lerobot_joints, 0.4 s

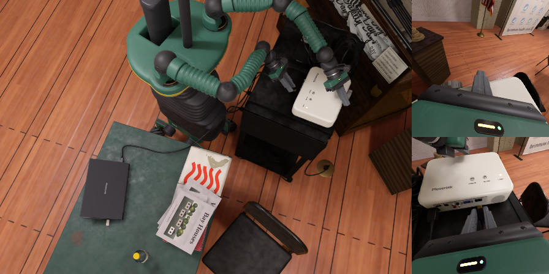R joints 1 89 83 98 41 -91 90, 570 147 382, 77 1 -64, 12 -98 13, 19. L joints 32 72 55 63 120 -14 4, 832 197 427, 79 -26 -56, -31 -95 0, 0. Torso joints 827. Base. Camera 707 -763 1819, -22 29 -93, 81 58 -1
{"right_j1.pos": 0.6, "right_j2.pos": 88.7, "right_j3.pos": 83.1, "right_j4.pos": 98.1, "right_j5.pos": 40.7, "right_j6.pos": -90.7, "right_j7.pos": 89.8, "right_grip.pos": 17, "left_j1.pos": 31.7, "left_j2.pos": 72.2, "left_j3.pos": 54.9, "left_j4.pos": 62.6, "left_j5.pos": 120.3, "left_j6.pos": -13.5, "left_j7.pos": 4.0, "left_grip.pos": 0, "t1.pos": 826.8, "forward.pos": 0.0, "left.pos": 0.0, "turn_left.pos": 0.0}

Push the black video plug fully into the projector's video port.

{"right_j1.pos": 6.1, "right_j2.pos": 90.6, "right_j3.pos": 84.4, "right_j4.pos": 101.7, "right_j5.pos": 37.4, "right_j6.pos": -84.2, "right_j7.pos": 93.1, "right_grip.pos": 0, "left_j1.pos": 31.6, "left_j2.pos": 72.5, "left_j3.pos": 55.1, "left_j4.pos": 62.2, "left_j5.pos": 120.3, "left_j6.pos": -14.0, "left_j7.pos": 3.6, "left_grip.pos": 0, "t1.pos": 826.7, "forward.pos": 0.0, "left.pos": 0.1, "turn_left.pos": 0.0}
